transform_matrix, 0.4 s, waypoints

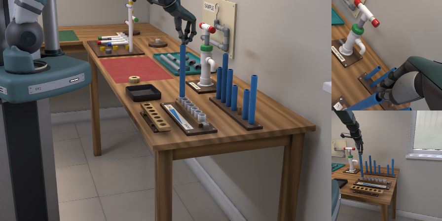R 246 540 1065, 0 0 -100, 35 94 0, 0, tips 15 45 124, 24 51 126, 6 50 124. Base. Camera 1358 -743 1408, -64 68 -34, 73 69 0
matrix: -0.938 0.348 0.003 0.246 0.348 0.938 0.001 0.540 -0.003 0.002 -1.000 1.065; gripper: 0.000; thumb: 0.015 0.045 0.124; index: 0.024 0.051 0.126; middle: 0.006 0.050 0.124
base: 0.000 0.000 0.000

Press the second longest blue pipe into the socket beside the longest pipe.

matrix: -0.928 0.372 0.001 0.289 0.372 0.928 -0.001 0.610 -0.001 -0.001 -1.000 1.063; gripper: 0.034; thumb: 0.015 0.023 0.124; index: 0.024 0.071 0.126; middle: 0.006 0.071 0.126
